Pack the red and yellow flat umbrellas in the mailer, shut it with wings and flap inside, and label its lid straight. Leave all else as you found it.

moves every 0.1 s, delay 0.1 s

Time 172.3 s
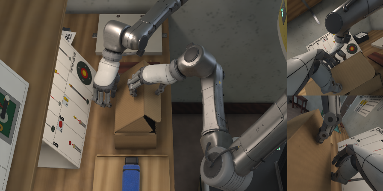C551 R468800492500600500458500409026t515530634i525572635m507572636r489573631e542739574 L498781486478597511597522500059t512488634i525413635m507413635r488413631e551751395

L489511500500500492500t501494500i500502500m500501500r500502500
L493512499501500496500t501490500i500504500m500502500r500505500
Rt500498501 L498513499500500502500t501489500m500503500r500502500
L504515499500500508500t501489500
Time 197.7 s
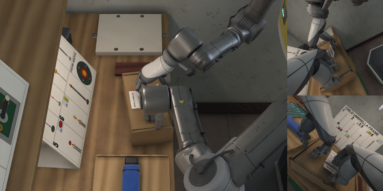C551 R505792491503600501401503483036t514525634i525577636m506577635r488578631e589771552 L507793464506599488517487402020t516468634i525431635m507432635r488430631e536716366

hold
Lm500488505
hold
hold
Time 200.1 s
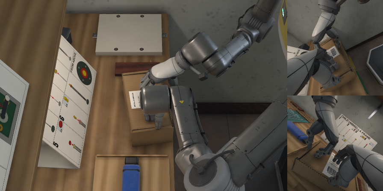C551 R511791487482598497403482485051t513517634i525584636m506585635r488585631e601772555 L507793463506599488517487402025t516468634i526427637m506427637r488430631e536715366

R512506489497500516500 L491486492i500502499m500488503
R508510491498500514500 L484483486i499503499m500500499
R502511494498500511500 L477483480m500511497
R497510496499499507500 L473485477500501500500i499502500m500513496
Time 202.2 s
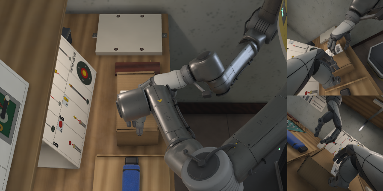C551 R504792482460591494410459485057t513515634i525588636m506588635r488589631e605772555 L493784451507599487516486402021t516468634i525431636m506431636r488430631e533701361

R507471538500502499500e503495527 L495502519500502500500
R504476546500504498500e502493532 L490503531500504500500
R502482552501505498500t500499501e504491533 L486504542500505500500
R502485555501505497500e506489534 L484505548500505500500
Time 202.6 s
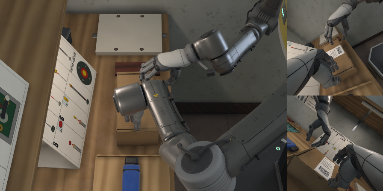C551 R507781499461592495409461489058t513514634i525588636m506589635r488589631e608769568 L490785460507599487511487402021t516468634i525431636m506431636r488430631e526704372

R502487554501505497500e507488534 L485506547500505501500
R502487551500505497500e506487532 L487507542500505501500
R501489539500504498500e504489525 L493509531
R501493526501503499500e502492517 L498511518500502501500
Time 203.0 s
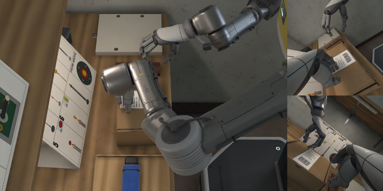C551 R507776519465594497407465494059t512513634i525588636m506589635r488589631e610765579 L484788477506599487505486401021t516468634i525431636m506431636r488430631e520707386

R501496513 L502512509
L505512504
L509509503
L512506501
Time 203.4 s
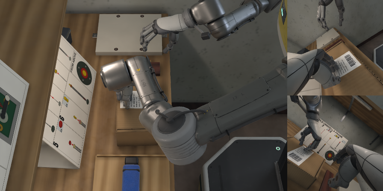C551 R507774527466594499406466496059t512513634i525588636m506589635r488589631e611763584 L484793484505599486503486401020t516468634i524432635m506432635r488430631e519711393

L516506500m500497501
L519506499i501496501
L522505498i502495501m500495502
L524505498i502493502m501495503
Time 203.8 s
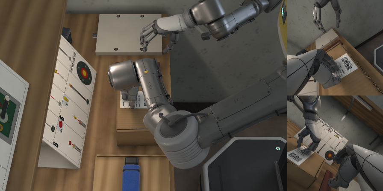C551 R507774527466594499406466496059t512513634i525588636m506589635r488589631e611763584 L489793485504599487503487401018t516468634i524435634m506434634r488430631e520712391

L525505499m501494503
L524506500i501493502
L521506504i501493502m501493503e502505501
L515506508
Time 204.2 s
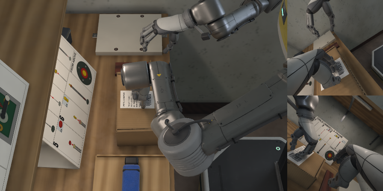C551 R507774527466594499406466496059t512513634i525588636m506589635r488589631e611763584 L499794485504599487503487401019t516468634i525433635m506433634r488430631e523715388

L505505512i501492502
L495505512i502490502m500492504
L483504509m500490504
L473504503i502489502
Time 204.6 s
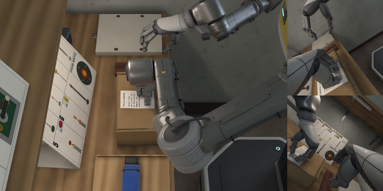C551 R508774527466594499406466496059t512513634i525588636m506589635r488589631e611763584 L500794489505599487503487401018t516468634i525434635m507434634r488430631e522715391

L467504499i501490502m500489504
L467504496i500491502
L471505490m500491504
L478506484i499495501
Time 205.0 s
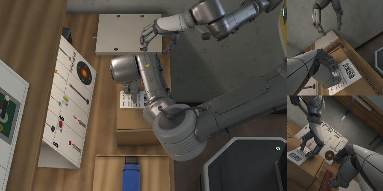C551 R508774527466594499406466496059t512513634i525588636m506589635r488589631e611763584 L488793491505599488503487401023t516468634i526427636m507429635r488430631e518712397

L488507475i498498500
L496508469i498502500m499496503
L507508471i499504499m499499502
L517509477i500506499m499502502
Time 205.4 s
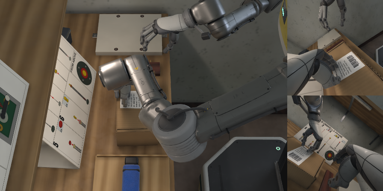C551 R507774527466594499406466497059t512513634i525588636m506589635r488589631e611763584 L482792484504599489502488401028t516468634i525423637m507423636r488430631e519710393

L527509485i500505499m500503502
L534509492m500502502e507505488
L536508497i500502500
L535507499m501495503
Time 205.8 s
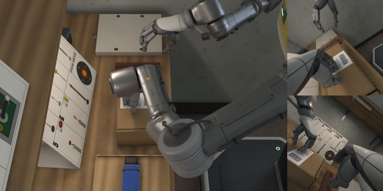C551 R507774527466594499406466496059t512513634i525588636m506589635r488589631e611763584 L491793478504599488503488401021t515468634i525430635m506433635r488430631e522711385

L528506498m501492504
L520506498m502491504
L512506498i501497501m502490504
hold
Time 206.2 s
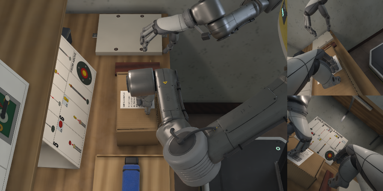C551 R507774527466594499406466496059t512513634i525588636m506589635r488589631e611763584 L501794479504599487503487401018t516468634i524433635m506435635r488430631e525714381

Li501496501m501489504
Lm501488504
Li501495501m501487504
Lm501487504
Li501495501m501486504
R501499499
Li501495501m501486504
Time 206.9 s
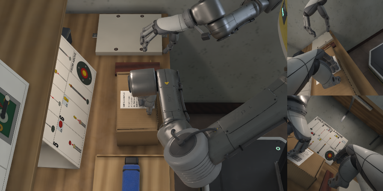C551 R507774527466594499406466496059t512513634i525588636m506589635r488589631e611763584 L502794478504599487504487401020t516468634i525432635m507433634r488430631e526714381

hold
Li501495502m500486505
Li501495502
L504503499t499505500i501489501m500480504r500495500
L504499499t499508501i501484501m501475504r500491500
L502491498t498510500i501480500m501472502r500489500
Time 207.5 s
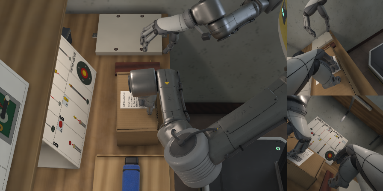C551 R507774526466594499406466496059t512513634i525588636m506589635r488589631e611763583 L502793478504599487503487401028t515471634i525426636m506427635r488427631e526714380

L499481495t498511500i500488499m501472500r500489500
L495470492i499497499m500487498r500492500
L490464488t499505500i499502500m499508499
L487462485i500503500m499515499
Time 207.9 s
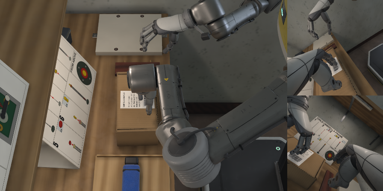C551 R507774527466594499406466496059t512513634i525588636m506589635r488589631e611763584 L501786476505599487503487401061t513482634i525411635m507398636r488415632e525709378

L486463485i500502500m500513499
R501500500 L488468487m500506500
L491477490e497479495
L495487495
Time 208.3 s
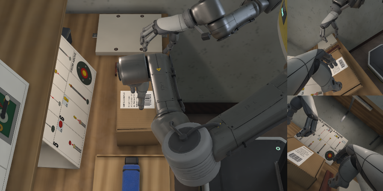C551 R507774526466594499406466496059t512513634i525588636m506589635r488589631e611763584 L495770470505599487503487401053t513484634i525414635m506414635r488414631e523695372

L499494498
hold
L501500500
hold
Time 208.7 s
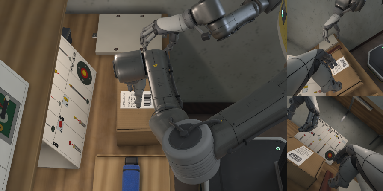C551 R507774527466594499406466496059t512513634i525588636m506589635r488589631e611763584 L494768469505599486503486401053t513484634i525414635m506414636r488414631e523694372

hold
hold
hold
hold
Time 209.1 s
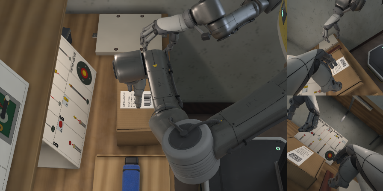C551 R507774527466594499406466496059t512513634i525588636m506589635r488589631e611763584 L494768469505599486503486401053t513484634i525414635m506414636r488414631e523694372

hold
hold
hold
hold
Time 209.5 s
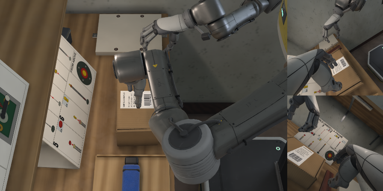C551 R507774527466594499406466496059t512513634i525588636m506589635r488589631e611763584 L494768469505599486503486401053t513484634i525414635m506414636r488414631e523694372

hold
hold
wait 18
R501499500
done
